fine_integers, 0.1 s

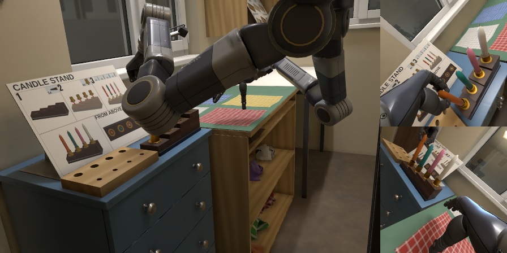R 437 -330 842, 27 14 -95, 84 45 31, 96, tips 15 -12 123, 21 106 124, 4 106 125, -13 107 122, -28 104 102. L 552 27 956, 0 -2 -100, -91 42 -1, 12, tips 15 -31 124, 24 -58 126, 6 -59 125, -10 -43 56, -22 -42 50. Base. Camera -28 791 1121, 48 -83 -29, -87 -48 -8
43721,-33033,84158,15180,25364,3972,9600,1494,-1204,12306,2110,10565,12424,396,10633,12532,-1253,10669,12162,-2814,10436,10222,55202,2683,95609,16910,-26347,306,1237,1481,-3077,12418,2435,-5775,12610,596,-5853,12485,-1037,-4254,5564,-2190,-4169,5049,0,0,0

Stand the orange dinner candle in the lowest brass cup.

43722,-33029,84159,15177,25362,3961,9600,1492,-1200,12307,2112,10562,12425,393,10631,12533,-1256,10666,12164,-2815,10434,10224,55229,2679,95238,16914,-26354,280,0,1758,-4920,11844,2173,-4627,12196,573,-5147,12183,-1061,-4277,5544,-2144,-4170,5039,3,-1,-3
